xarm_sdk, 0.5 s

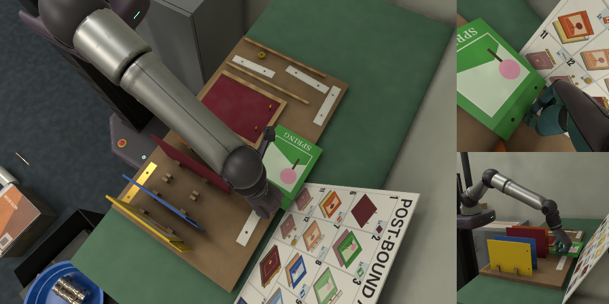R 714 -161 37, -33 -2 -94, 94 8 -33, 0, tips 15 39 124, 17 51 125, 7 44 68, -10 41 61, -22 40 55. Base. Camera 741 -293 702, -21 27 -94, 84 53 -4
arm.set_servo_cartesian([713.6, -161.3, 36.9, -160.8, -0.2, 94.7])
arm.set_gripper_position(0)
arm.move_thumb(14.9, 39.3, 124.3)
arm.move_index(17.1, 50.6, 125.4)
arm.move_middle(6.6, 43.8, 68.5)
arm.move_ring(-9.8, 41.1, 60.6)
arm.move_little(-21.5, 40.1, 55.1)
base.move(0.0, 0.0, 0.0)

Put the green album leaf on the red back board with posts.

arm.set_servo_cartesian([698.8, -148.0, 35.8, -155.8, 0.1, 89.9])
arm.move_thumb(14.9, 43.3, 122.3)
arm.move_index(17.4, 47.3, 124.4)
arm.move_middle(6.6, 43.8, 68.7)
arm.move_ring(-9.9, 41.1, 60.7)
arm.move_little(-20.3, 39.5, 55.8)
base.move(0.0, 0.1, 0.0)
